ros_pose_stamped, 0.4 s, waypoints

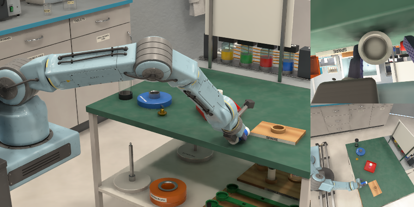R 603 -435 20, 71 -3 -71, 4 100 -1, 61. Base. Camera -799 -1170 762, 73 57 -37, 61 -79 -2
pose: {position: {x: 0.6026, y: -0.4351, z: 0.0204}, orientation: {x: 0.019, y: 0.924, z: -0.011, w: 0.383}}
gripper: {position: 0.0610}
base: {forward: 0.0000, left: 0.0000, turn_left: 0.000}

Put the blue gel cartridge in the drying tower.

pose: {position: {x: 0.6025, y: -0.4351, z: 0.0205}, orientation: {x: 0.018, y: 0.924, z: -0.011, w: 0.383}}
gripper: {position: 0.0197}
base: {forward: 0.0000, left: 0.0005, turn_left: 0.000}
